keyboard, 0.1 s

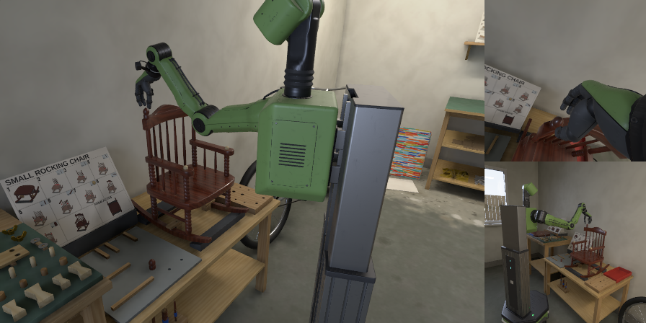R -368 310 1274, 0 100 0, -67 0 74, 37, tips 15 21 125, 24 73 125, 6 72 125, -10 40 66. Base. Camera 838, 1 39 92, 100 -3 0

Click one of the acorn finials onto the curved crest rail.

> f4 x1
